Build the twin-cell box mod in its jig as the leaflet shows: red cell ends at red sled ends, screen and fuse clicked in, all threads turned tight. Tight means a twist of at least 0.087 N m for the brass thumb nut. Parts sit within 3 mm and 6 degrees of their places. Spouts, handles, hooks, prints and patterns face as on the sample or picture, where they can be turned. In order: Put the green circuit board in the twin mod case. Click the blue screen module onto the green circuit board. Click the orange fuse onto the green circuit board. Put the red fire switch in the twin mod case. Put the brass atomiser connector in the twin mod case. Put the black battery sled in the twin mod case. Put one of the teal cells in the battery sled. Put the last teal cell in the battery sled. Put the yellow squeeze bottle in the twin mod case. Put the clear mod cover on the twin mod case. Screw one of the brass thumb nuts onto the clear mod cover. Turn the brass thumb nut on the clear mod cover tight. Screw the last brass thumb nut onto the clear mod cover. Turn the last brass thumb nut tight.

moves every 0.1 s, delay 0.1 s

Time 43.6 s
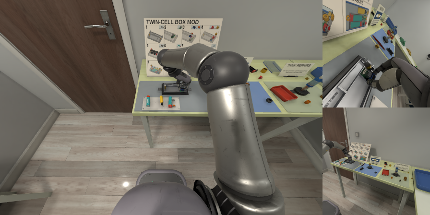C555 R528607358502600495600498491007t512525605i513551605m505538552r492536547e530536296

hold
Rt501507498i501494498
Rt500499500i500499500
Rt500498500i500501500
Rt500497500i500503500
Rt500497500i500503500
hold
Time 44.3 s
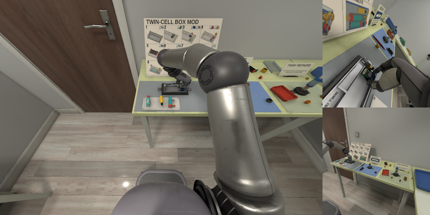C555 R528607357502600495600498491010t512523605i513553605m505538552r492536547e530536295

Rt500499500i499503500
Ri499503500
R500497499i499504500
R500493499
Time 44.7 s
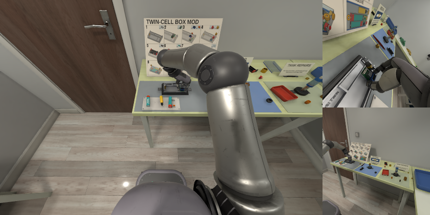C555 R528607357502600495600498491012t512521605i513554605m505538552r492536547e530536295

R500486498501500500500
R500480496502500501500i499504501
R500478494503500501500
R499480494504500502500t500501500i500501500m500499504r500499504
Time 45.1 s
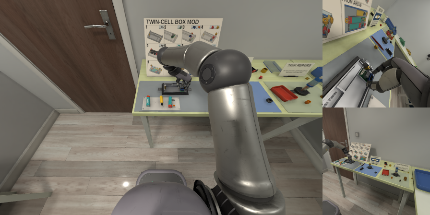C555 R528603357502600496600498491014t512521605i512557605m505538552r492536547e530534294

R499485495i501498500m500498506
Rm500498506r500500505
Rm500500503r500499505
Rm500500502r500499504
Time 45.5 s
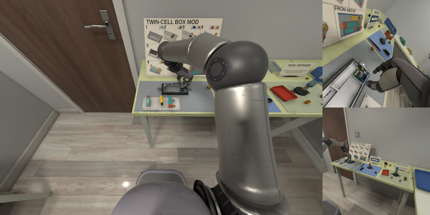C555 R528598356500600500600500491012t512521605i513557606m505536558r492535550e531529291

Rm500500502r500499503
Rm500500502
Rm500500502r500500501
hold
Rm500501501
Rm500501501
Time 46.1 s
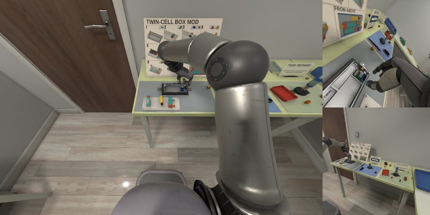C555 R528598356500600499600500491012t512522605i513557606m505536561r492534555e531530291

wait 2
R498506499509497498500t501499500i500501500m500500501e501493495
R497513499516494495500
R497517498517493495500
R498516499513495496500
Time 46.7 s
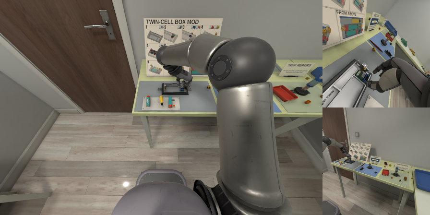C555 R527601356503599510600497495013t513521605i513558606m506536562r492534555e531528290

R499514501
R500512502503499499500
R500508501
hold
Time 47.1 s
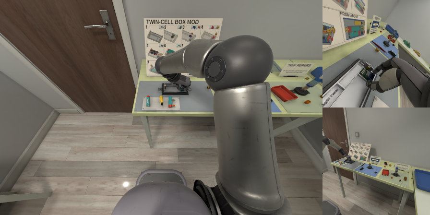C555 R527606357505598519600495498014t513521605i513557606m506536563r492534555e528527288

hold
hold
Rt500505500i500495500
Rt500506500i500494500
Ri500494500
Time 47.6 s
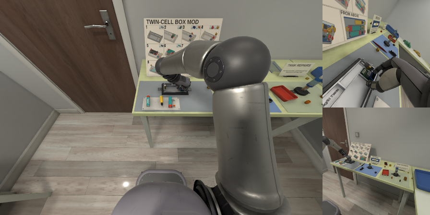C555 R527606357505598519600495498010t513523605i513555606m506536563r492534555e528527289

Ri500495500
Rt500506498i501492497m500500499
Rt501513496i502486495m500500497r500500498
Rt501518494i503482493
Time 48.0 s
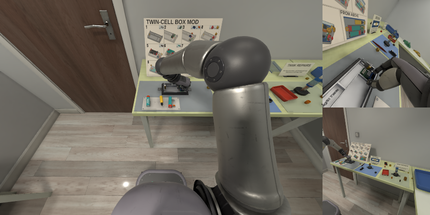C555 R527606357505598519600495498007t513524605i513552606m506536562r492534555e528527289

Ri503484494m500500497r500500497
Rt502519494i503483494m500500497
Rr500500498
Rt502518494m500500497r500500498
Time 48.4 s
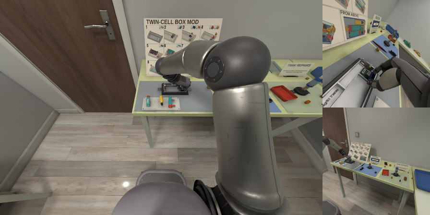C555 R527606357505598519600495498006t513525605i515551606m506536558r492534552e528527289

hold
Rm500500497r500500498
R499497499
R499495498499500500500m500500498r500501498
R500493499494501500500
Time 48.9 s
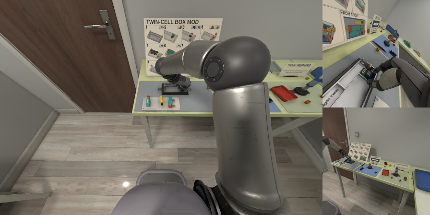C555 R527606357505598519600495498006t513526604i515552606m506537555r492534550e528527289

R500493500488502501500
R501495502481503502500t503517494i502482493m500501499r500501498
R501496502478504502500
R500498501483503502500
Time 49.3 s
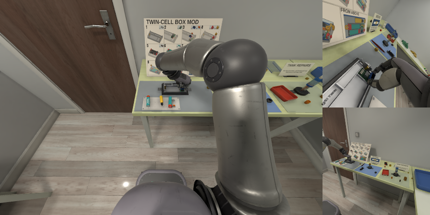C555 R528604357504600507600496497006t513526604i515552606m506537554r492535548e529529291

hold
R499499499
hold
Rt504517494
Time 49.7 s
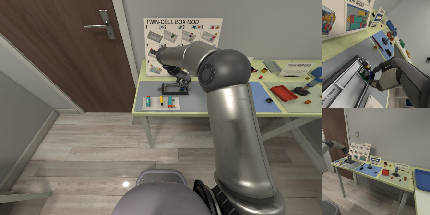C555 R528604356503600492600497495006t513526604i517552606m506538553r492536547e529535294

hold
hold
R500501499499503496500
R500502499497505493500
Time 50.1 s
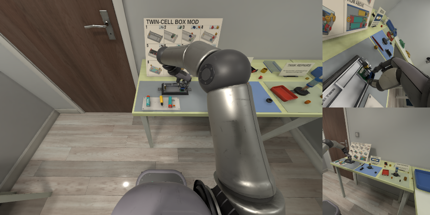C555 R528604357503600492600497495006t513526604i517552606m506538553r492536547e529535295

R499503498497505493500t504517494i499481492
R499503499498503495500
R500503499
R500502499i503483493
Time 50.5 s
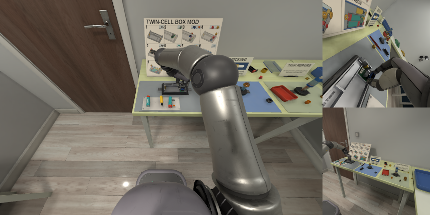C555 R528605356509599489599490490006t516526604i513551606m506537553r492536547e526538296

R500502499
hold
hold
Rt499517494
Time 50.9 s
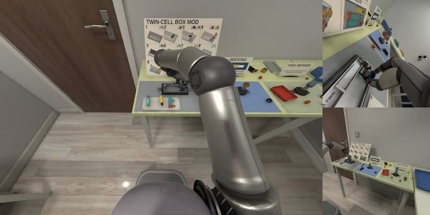C555 R528605356510599489599489490006t517526604i513551605m506537553r492536547e526539297

hold
Rt499516495i503484494
R500499499t499514496i503485495
R500497499500499501500t498513496i502486495
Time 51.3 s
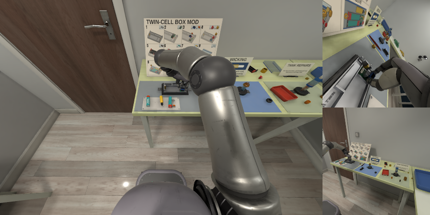C555 R528605356510599489599489490006t516526604i513552605m506537553r492536547e526539297

R500497499499492503500t498512497i502487496e509491497
R500497499498485506500i502488496
R500498499497480508500t499511496i502488496
R500499499497479508500
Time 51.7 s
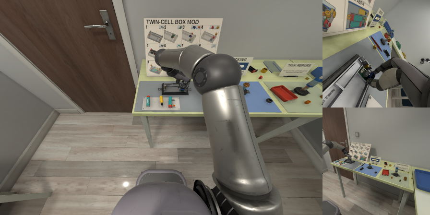C555 R528605356508599489600492497007t514525605i513552606m506537553r492536547e528537295

R500499499498484506500
Rt500511497i501489496
hold
hold
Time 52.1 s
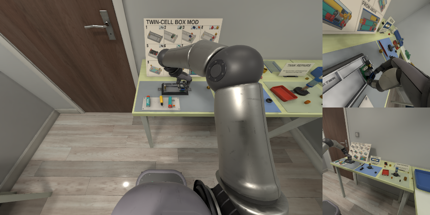C555 R528605356503599487599500517007t514525604i513552605m506537553r492536547e532532293

hold
R499499500502508496500
R499499500504514493500
R498499500504513493500
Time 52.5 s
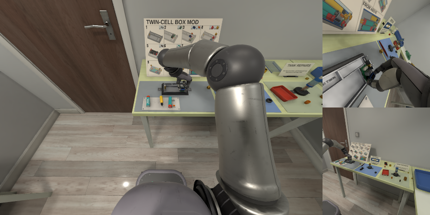C555 R528605356503599487599499516007t514525604i513551605m506537553r492536547e532532293

hold
hold
hold
hold
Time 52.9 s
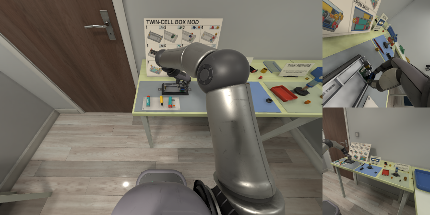C555 R528605356508599490600493504007t514525604i513551605m506537553r492536547e528534294

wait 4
R500500499502500502500
R500501499503501503500
R501502499503501503500
R500502499
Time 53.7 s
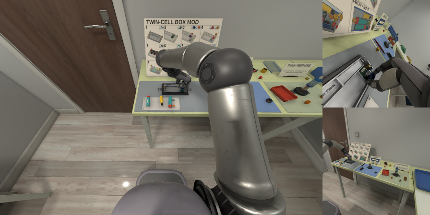C555 R528605356505600492600495504007t514525604i513551605m506537553r492536547e529534294

R500502499
R499502499
R500502499
Rt499511497i502490497
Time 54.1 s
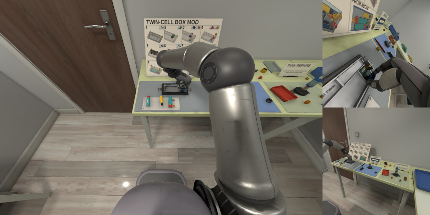C555 R528606356505600493600496503007t513525604i513551605m506537553r492536547e530533294

hold
hold
R499501500501504500500t501513496i502487496
R499501500503507500500t502514496
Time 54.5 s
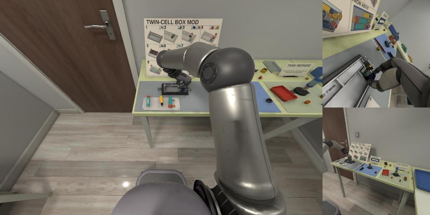C555 R528606356505600493600496503007t512525604i514552605m506537553r492536547e530533294

R499502500503503500500
R499502499502498500500e503498499
R499502499501499500500
R499502499500503500500
